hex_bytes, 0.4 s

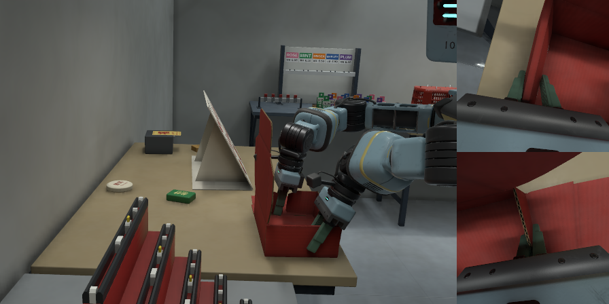R 153 468 1245, -18 98 -1, -5 0 100, 2. L 204 453 1007, -45 89 -2, -7 -2 100, 29. Base. Camera 484, 1 24 97, 100 -4 0

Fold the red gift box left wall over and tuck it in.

800800800800800800FFF8017A48027ED8067FADBE800800800
